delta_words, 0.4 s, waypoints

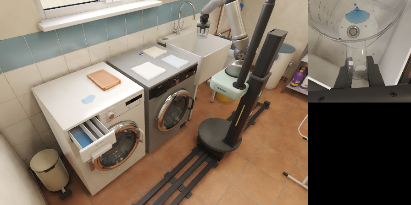R 457 621 1770, 13 89 43, 96 0 -29, 22. Base. Camera 1652, 1 64 77, 100 -1 0

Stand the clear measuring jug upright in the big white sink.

R right 71 down 69 away 119 tipaway 0 close 22 B500500500
